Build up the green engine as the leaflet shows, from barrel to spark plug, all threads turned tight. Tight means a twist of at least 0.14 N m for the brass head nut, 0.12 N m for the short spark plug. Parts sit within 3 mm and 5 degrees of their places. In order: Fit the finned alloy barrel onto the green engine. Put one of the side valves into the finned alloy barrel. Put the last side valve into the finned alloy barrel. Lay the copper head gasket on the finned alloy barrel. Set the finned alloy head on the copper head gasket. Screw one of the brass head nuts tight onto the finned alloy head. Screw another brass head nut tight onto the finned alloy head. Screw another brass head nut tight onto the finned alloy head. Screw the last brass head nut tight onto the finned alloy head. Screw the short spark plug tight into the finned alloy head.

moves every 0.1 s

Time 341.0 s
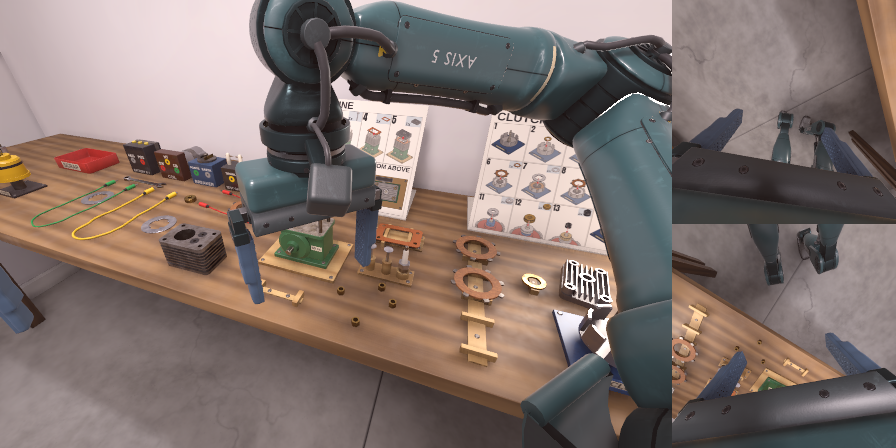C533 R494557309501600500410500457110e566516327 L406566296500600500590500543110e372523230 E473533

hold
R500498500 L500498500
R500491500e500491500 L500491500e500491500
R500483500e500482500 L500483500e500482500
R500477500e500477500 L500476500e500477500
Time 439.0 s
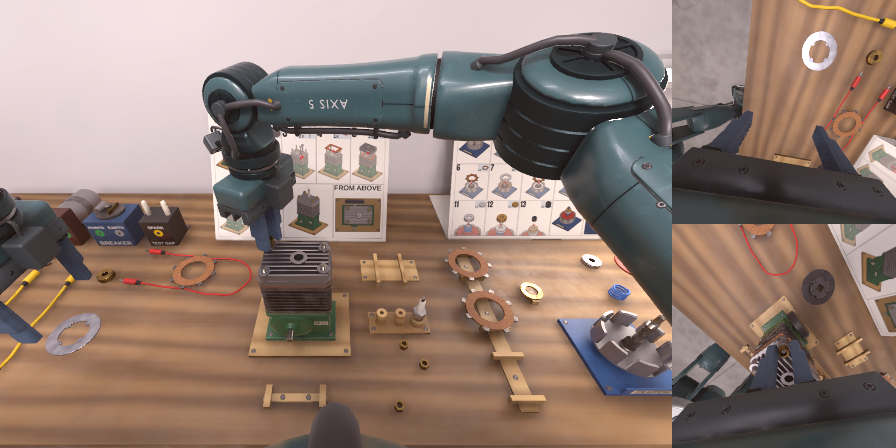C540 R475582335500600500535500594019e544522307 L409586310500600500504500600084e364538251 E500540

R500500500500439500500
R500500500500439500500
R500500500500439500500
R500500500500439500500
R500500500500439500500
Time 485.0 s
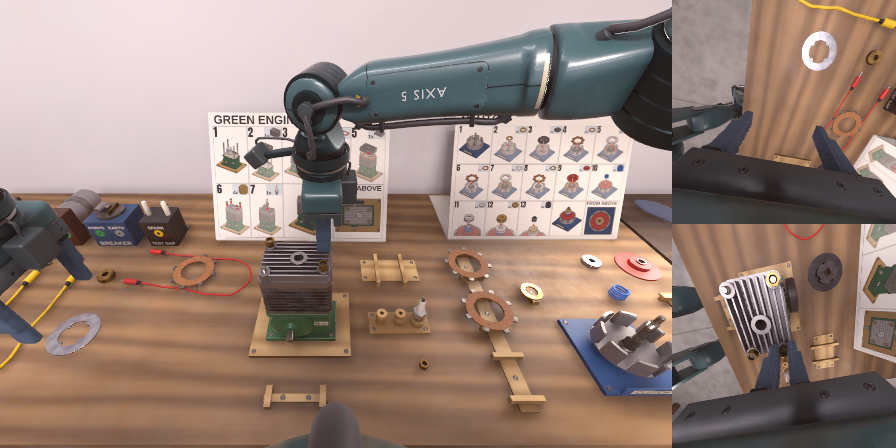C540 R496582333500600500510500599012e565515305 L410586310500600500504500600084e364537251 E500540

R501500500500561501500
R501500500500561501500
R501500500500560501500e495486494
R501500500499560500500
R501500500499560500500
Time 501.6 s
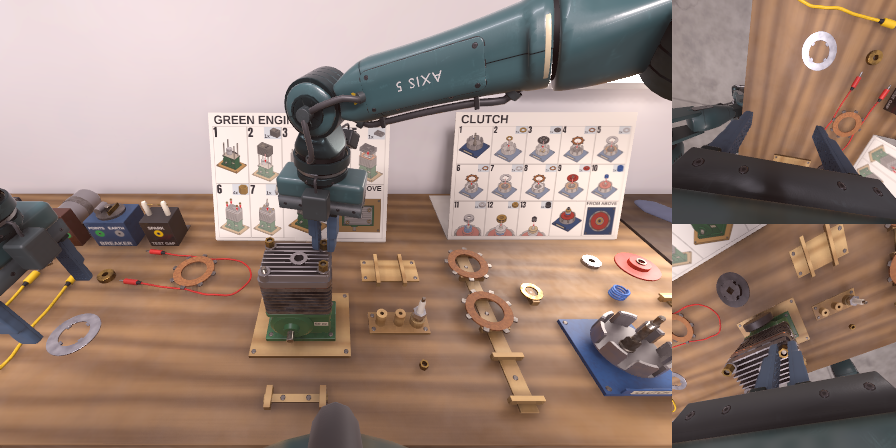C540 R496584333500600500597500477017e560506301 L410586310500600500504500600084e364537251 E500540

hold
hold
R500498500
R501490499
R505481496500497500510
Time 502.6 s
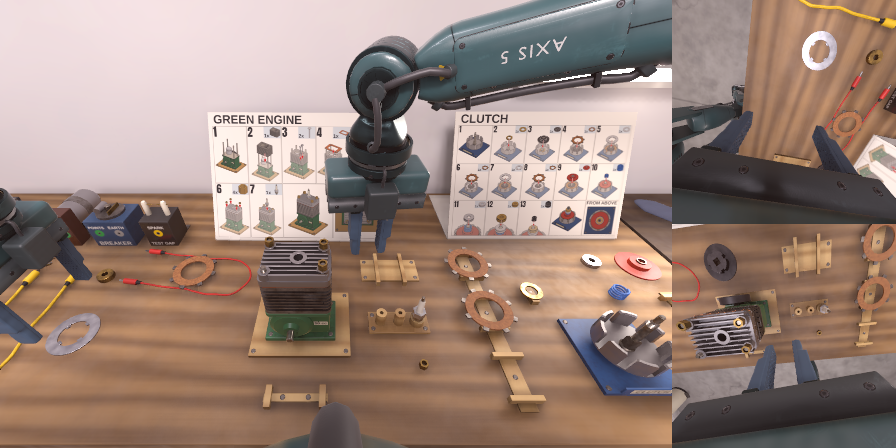C540 R514575321499600501599500514024e580500293 L409586310500600500504500600084e364537251 E500540

R538528477500468499500
R530540482500469499500
R522547487500471499500
R519551489499472500500
R519550489499472500500e512524505
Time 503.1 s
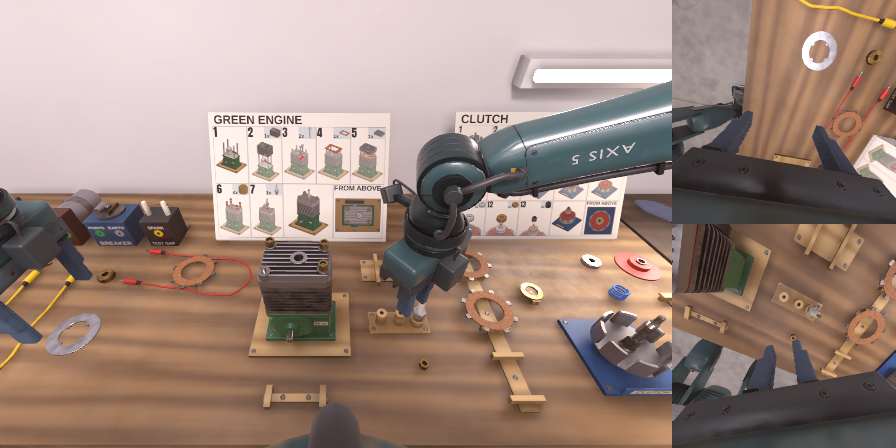C540 R529597312500600500577500564024e595513292 L410586310500600500504500600084e364537251 E500540

R518547488500473500500
R516543490501475500500e511526503
R512534492500481500500e512529502
R509523495500487499500e509522501
R506514497500492499500e503511501
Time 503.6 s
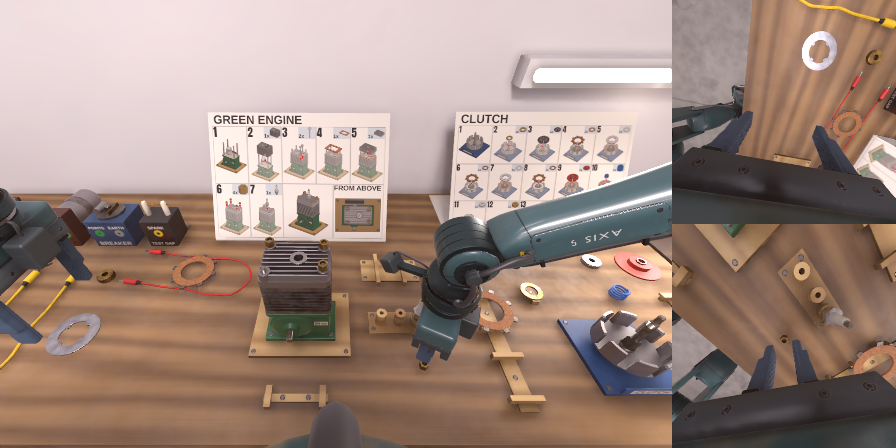C540 R536616307500600500545500589024e600525293 L409586310500600500504500600084e364537251 E500540

R504509498500495500500
R502505499
R501503499500499500500
hold
hold
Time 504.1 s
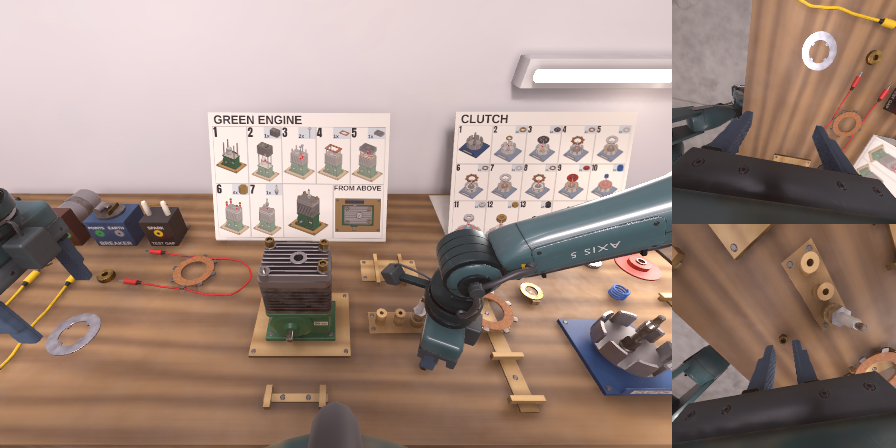C540 R537619306500600500541500591024e601527293 L409586310500600500504500600084e364537251 E500540

hold
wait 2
R500508500500499500500e502511501
R499516499e502520503
R499517499e501518503
R500514500
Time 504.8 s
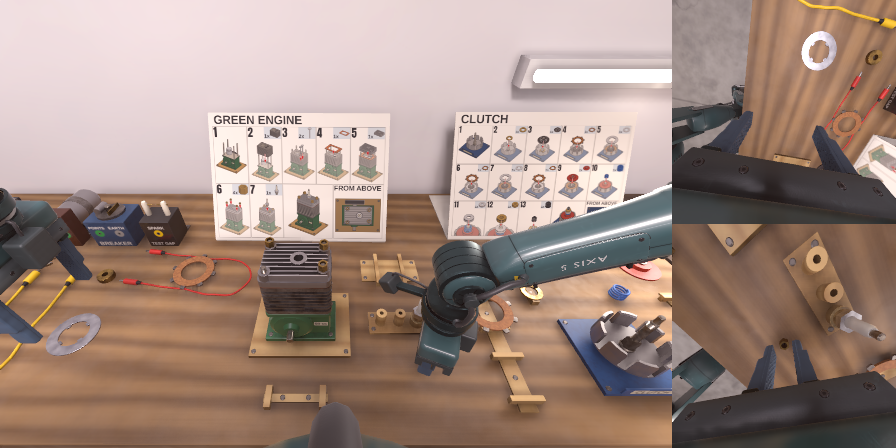C540 R537624306500600500540500592024e601533294 L409586310500600500504500600084e364538251 E500540

R500510500
R500507500
R500505500
hold
R500501500
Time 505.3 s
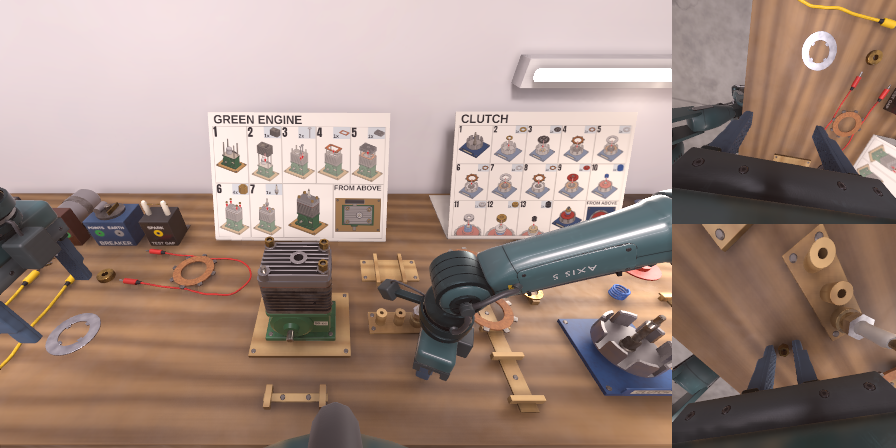C540 R537628306500600500540500592024e601535295 L409586310500600500504500600084e364537251 E500540

R500501500500500500483
hold
hold
hold
hold
hold
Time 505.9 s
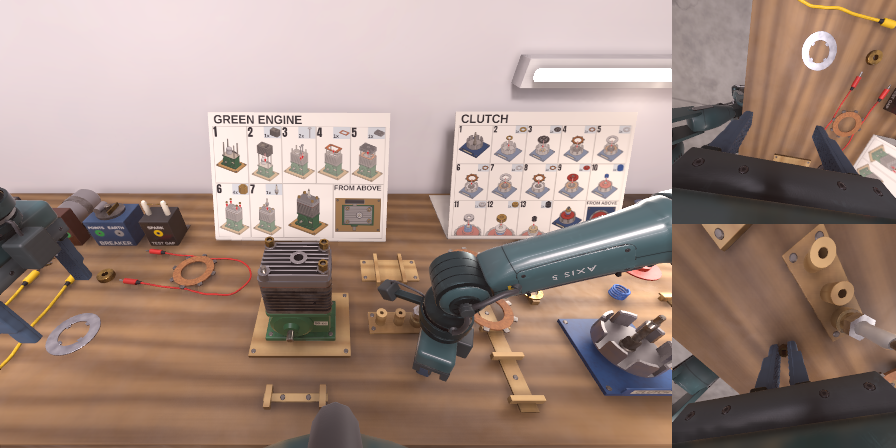C540 R537628306500600500540500592012e600535295 L409586310500600500504500600084e364537251 E500540

R498489500500496500500
R496478501500491500500
R490469502500480500500
R485466503500469500500
R481464504500462500500
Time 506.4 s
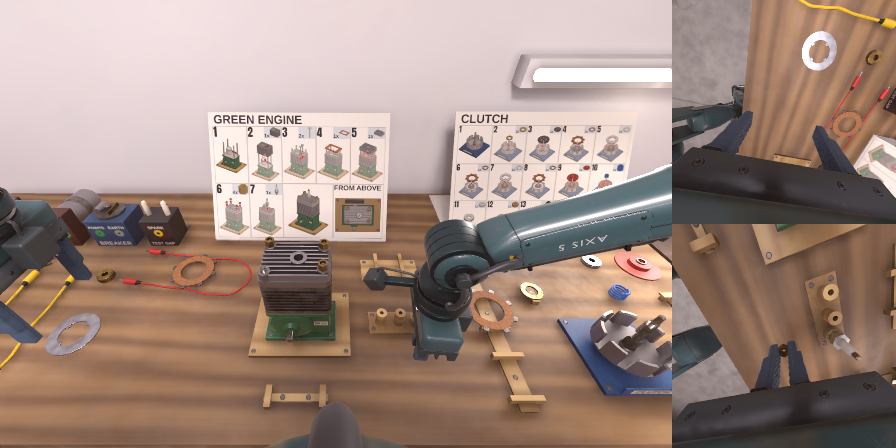C540 R533616307500600500513500599012e599529295 L409586310500600500504500600084e364537251 E500540

R480463504500460500500e486479503
R481463504500460500500e486478502
R481462504500460500500
R480463504500460500500
R480463504501459500500
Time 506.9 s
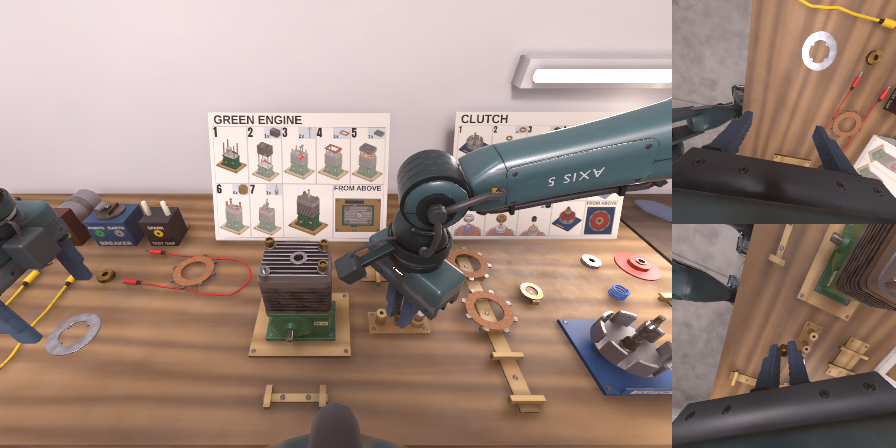C540 R522595310500600500437500578012e593519296 L409586310500600500504500600084e364537251 E500540

R480464504500460500500
R480464504500460500500
R478468505500460499500
R475473505500459499500e478492507
R471480506500459500500e475495508
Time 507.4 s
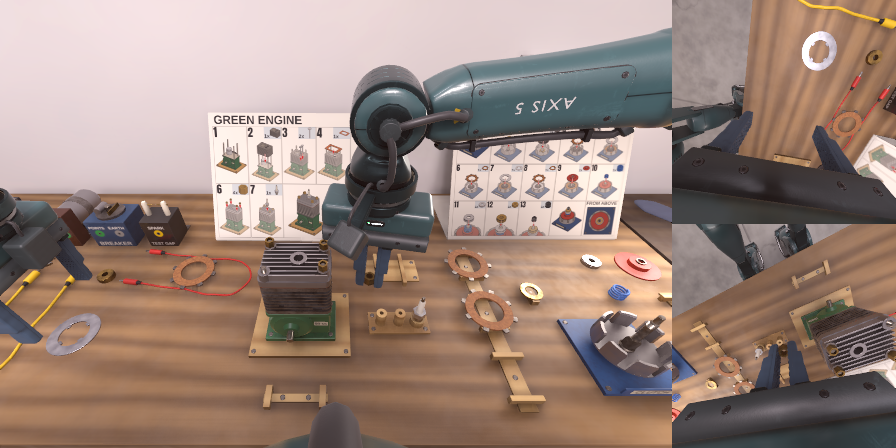C540 R510578312500600500401500514012e584514299 L409586310500600500504500600084e364538251 E500540

R468486507501460500500
R464493508501460500500
R461497508500460500500
R459500509500460500500
R459502509501460500500
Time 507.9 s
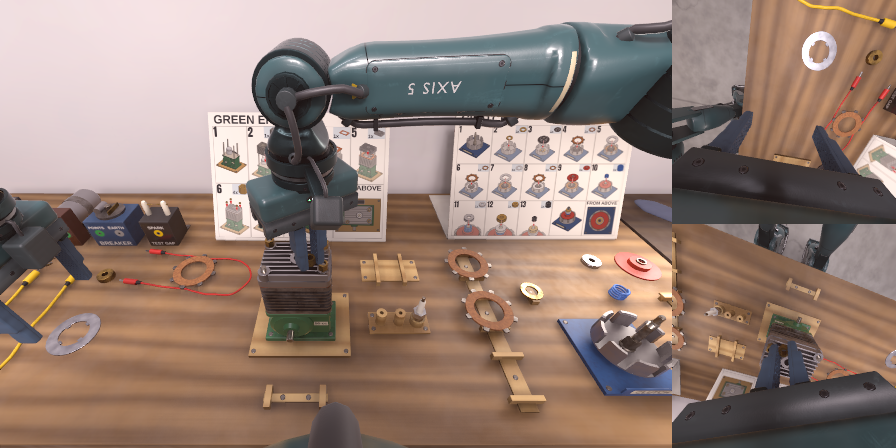C540 R490575318500600500418500443012e566517305 L409586310500600500504500600084e364537251 E500540

R462503508501462500500e462508505
R466504507500465500500e466507502
R474503505500473500500
R482502504501482501500
R489501503501489501500
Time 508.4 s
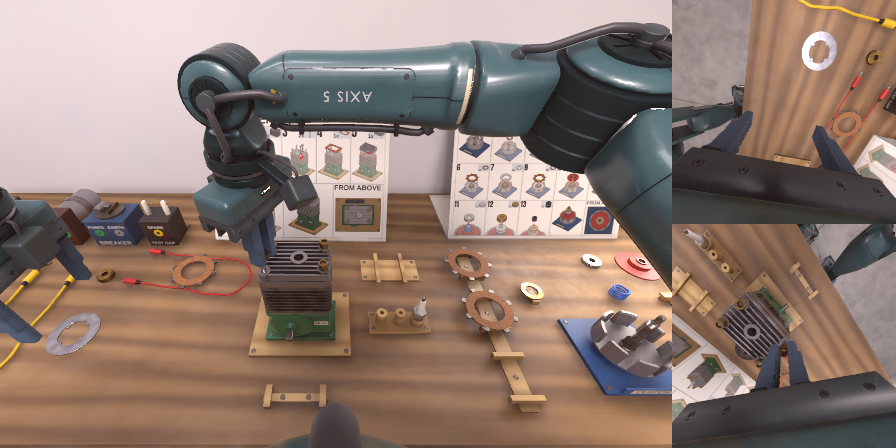C540 R475576321500600500455500411012e550521307 L409586310500600500504500600084e364537251 E500540

R493501502500493500500
R495501500500495500500
R497501500
R499500500500499500500
hold
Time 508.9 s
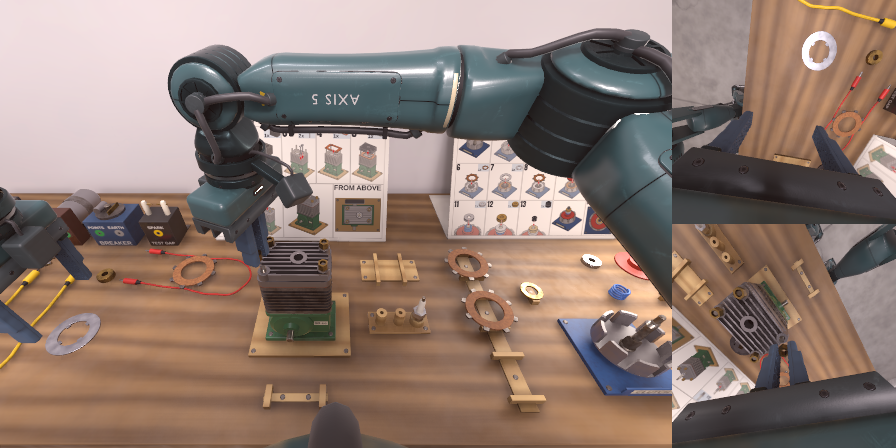C540 R474576321500600500460500408012e547522307 L409586310500600500504500600084e364537251 E500540

hold
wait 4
R502507500
R504512501
R503511501
R501507501
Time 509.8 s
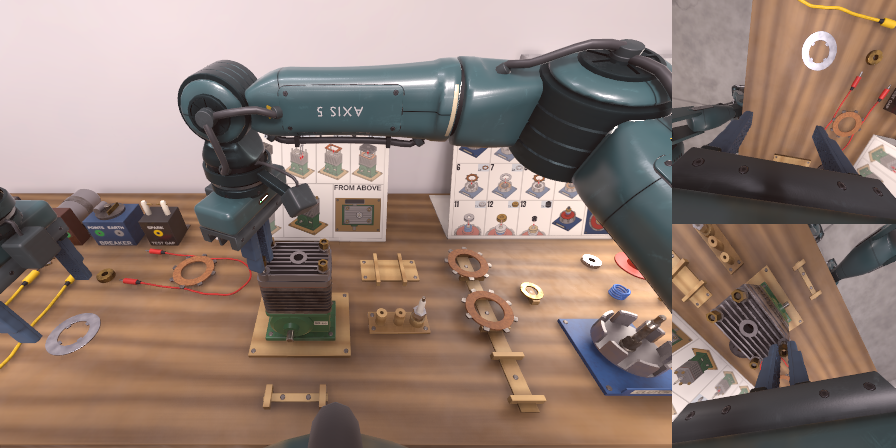C540 R474580321500600500460500408012e548523308 L409586310500600500504500600084e364537251 E500540

R500507500
R500507500
hold
R500502500
hold
hold
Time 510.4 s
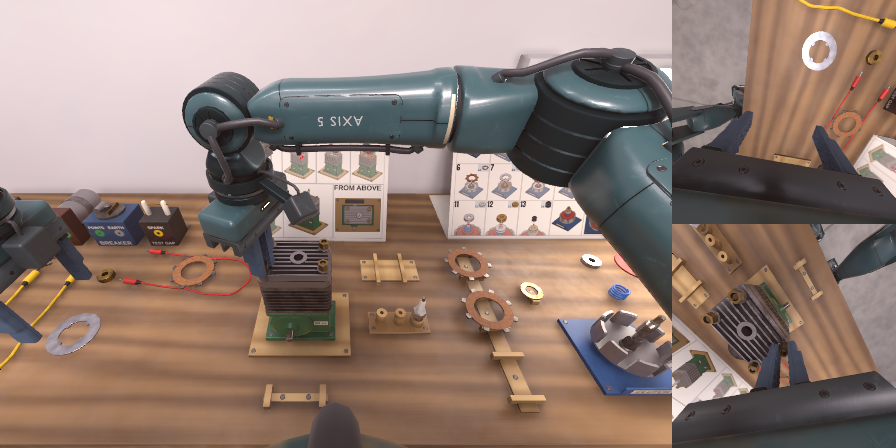C540 R475582322500600500460500408012e548525308 L409586310500600500504500600084e364537251 E500540

R500501500500524500500
R500501500500549500500
R500501500500560501500e500491498
R500501500500561501500
R500501500500561501500
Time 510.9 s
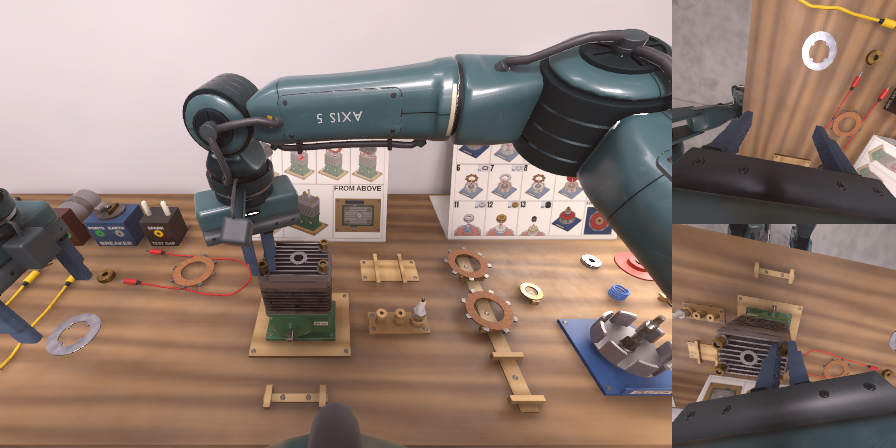C540 R475582322500600500403500474012e548522307 L409586310500600500504500600084e364537251 E500540

R500501500500560501500e500488496
R500501500500560501500
R500501500500561501500
R500501500500560501500
R500501500500560501500e497488495
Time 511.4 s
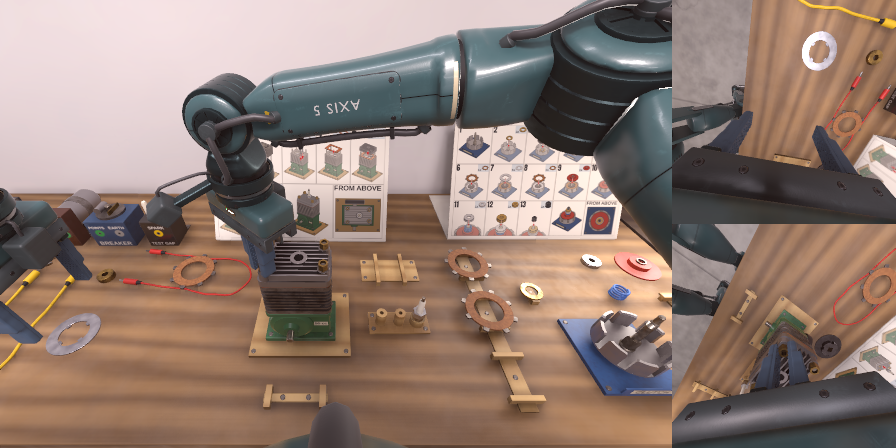C540 R475582322500600500433500575012e547516305 L409586310500600500504500600084e364537251 E500540

R500501500500560501500
R500501501500561501500
R499501501500560501500e496486493
R499501501500560501500
R499500501500560501500
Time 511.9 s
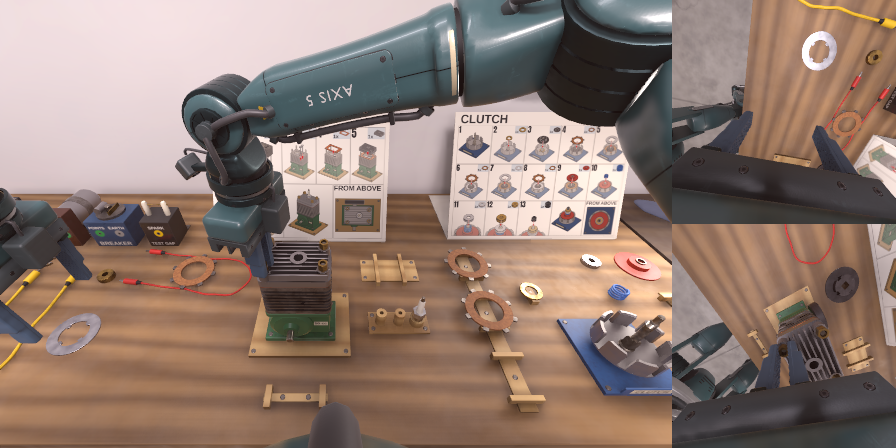C540 R475582322500600500537500593012e544509302 L409586311500600500504500600084e364537251 E500540

R499500501500560501500
R499500501500561501500e493484490
R499500501500561501500
R499500501501561501500
R500500501501560501500
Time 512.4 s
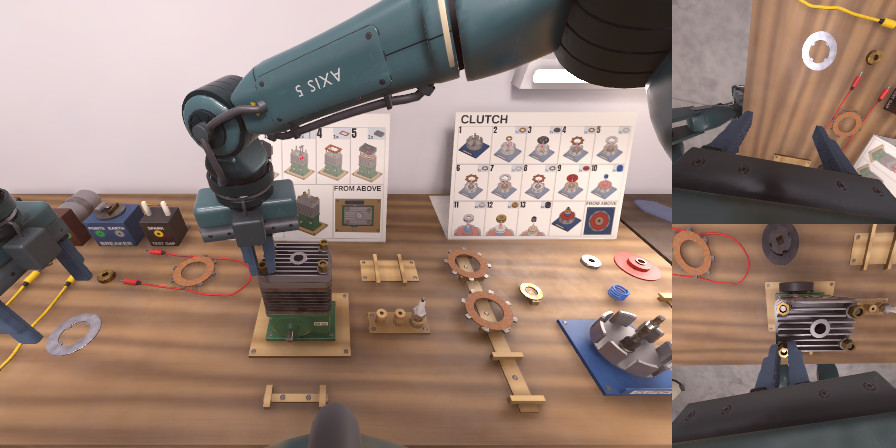C540 R475583321500600500600500507012e540501297 L409586310500600500504500600084e364537251 E500540

R500500501500560501500
R500500501500560501500e493491491
R500500501500560501500e497497497
R500500501500560501500e500500500
R500500501500561501500e498497497
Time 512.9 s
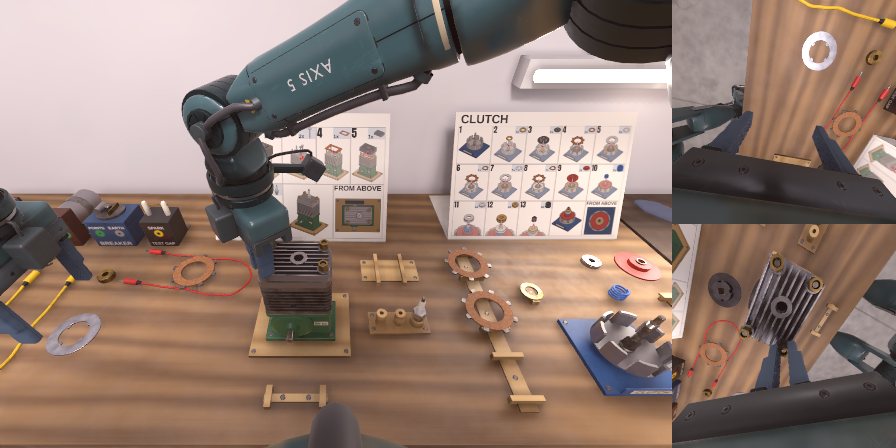C540 R475583321500600500561500421012e537498294 L409586310500600500504500600084e364537251 E500540

R500500501500557501500
R500500501500536501500
hold
R500500501500502500500
hold
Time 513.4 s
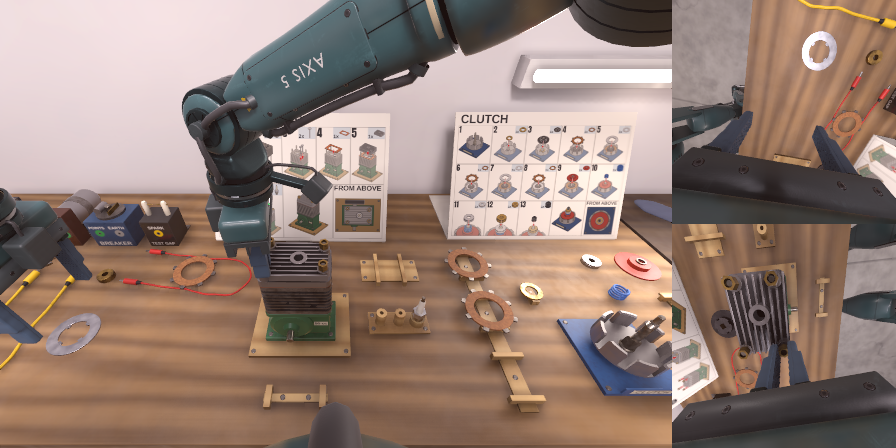C540 R475583321500600500510500401012e535496291 L409586310500600500504500600084e364537251 E500540

hold
R500500501501483500510
R500501500501464500507
R500501500500450500500
R500501500500443499500
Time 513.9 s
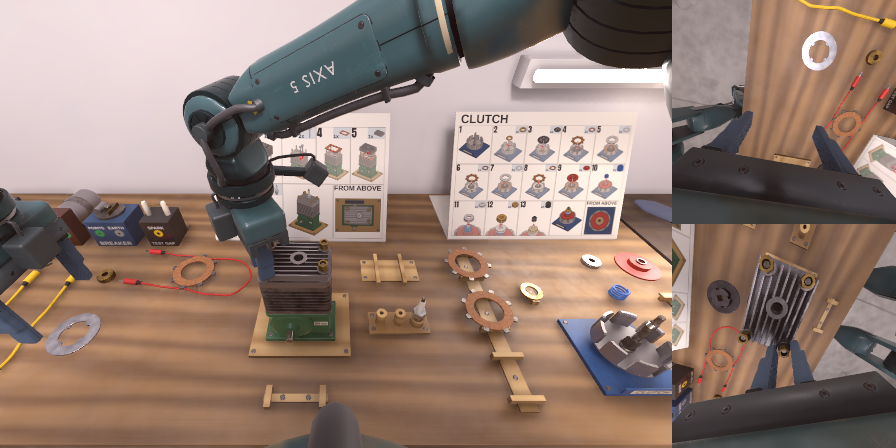C540 R475583321500600500561500421019e538498294 L409586310500600500504500600084e364537251 E500540

R500500500500440499500
R500500500500440499500
R500500500500439500500
R500500500501439500500
R500500500501439500500
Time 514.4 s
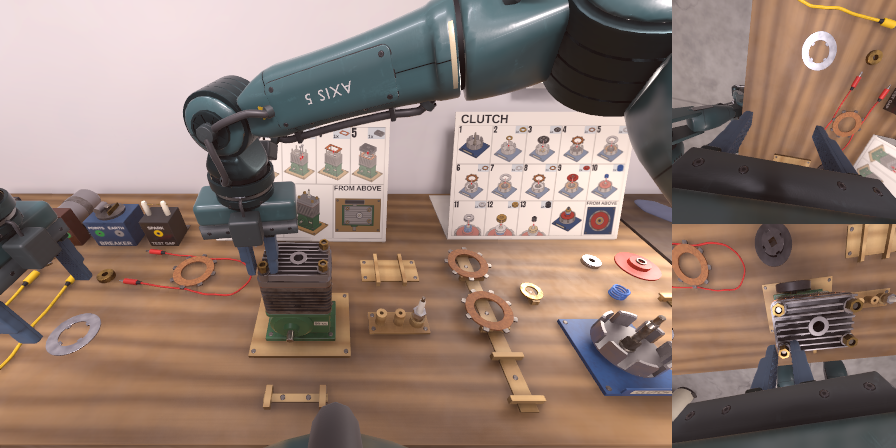C540 R475583322500600501598500520019e543507301 L409586310500600500504500600084e364537251 E500540

R500500500500439499500
R500500500500439499500
R500500499500439500500
R500500499500439500500e504510505
R500501500500439500500
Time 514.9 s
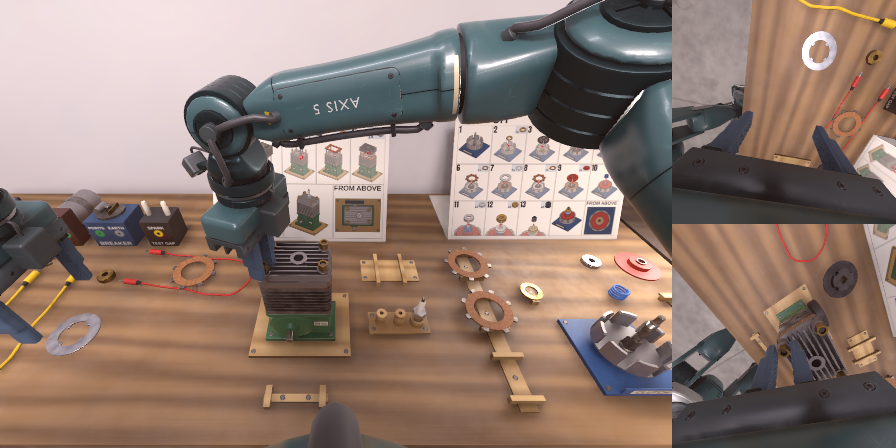C540 R475583321500600500525500597019e546514304 L409586310500600500504500600084e364538251 E500540

R500501500501439499500
R500500500501439500500
R500500500500439499500
R500500500500439499500
R500500500500439500500
